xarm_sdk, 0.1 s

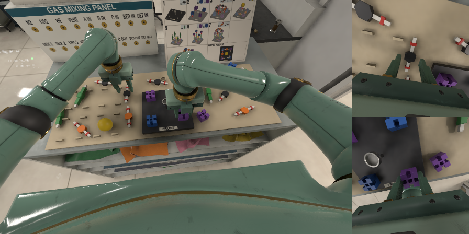R 367 -62 952, 1 -1 -100, 0 -100 1, 36. L 530 168 925, 0 0 -100, -2 -100 0, 44. Base. Camera 119 -7 1389, 48 -5 -88, -11 -99 0
right.set_servo_cartesian([366.9, -61.9, 951.5, 179.6, -0.4, 0.2])
right.set_gripper_position(275)
left.set_servo_cartesian([530.5, 168.1, 924.6, -179.8, 0.2, -0.9])
left.set_gripper_position(336)
base.move(0.0, 0.0, 0.0)

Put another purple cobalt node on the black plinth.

right.set_servo_cartesian([366.3, -62.8, 945.1, 179.6, -0.4, 0.5])
right.set_gripper_position(0)
left.set_servo_cartesian([529.9, 168.3, 909.1, -179.9, 0.2, -0.9])
base.move(0.1, -0.2, 0.0)
